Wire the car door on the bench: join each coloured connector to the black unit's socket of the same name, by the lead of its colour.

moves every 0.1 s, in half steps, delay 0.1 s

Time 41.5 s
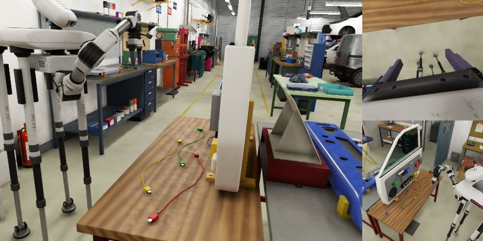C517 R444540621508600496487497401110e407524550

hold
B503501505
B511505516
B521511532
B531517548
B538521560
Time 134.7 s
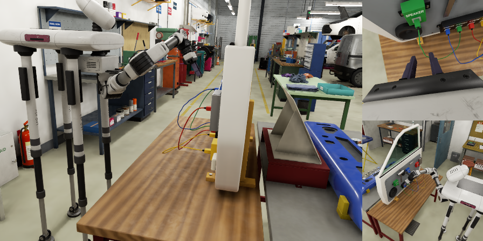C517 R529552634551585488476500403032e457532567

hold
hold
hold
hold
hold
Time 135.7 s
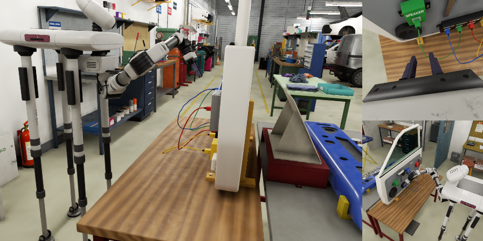C517 R529552634551585488477500403032e457532567

done
